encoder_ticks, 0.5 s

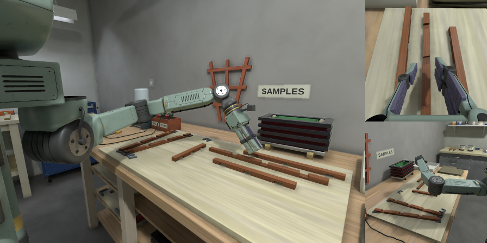R joints -34 93 79 86 65 70 39, 786 -241 87, 1 -62 -78, -100 -1 0, 37. Torso joints 617. Base. Camera 144 -514 311, 68 70 -19, 71 -70 -2
1661,3103,2949,3032,2783,2844,2488,37,617,0,0,2048

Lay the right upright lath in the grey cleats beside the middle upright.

1655,3077,2972,3045,2805,2820,2495,37,617,0,0,2048
